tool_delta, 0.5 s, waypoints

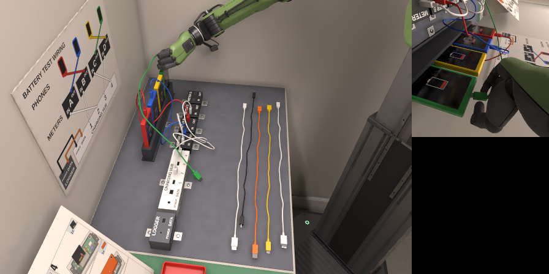R -159 654 963, -88 45 16, -18 -2 -98, 7, tips 18 31 106, 18 63 108, 6 44 74, -10 40 66. Base. Camera 824, 0 73 69, 100 0 0

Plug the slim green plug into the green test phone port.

R498497501500499499499t500500500i500499500m500500500r500500500 B500500500
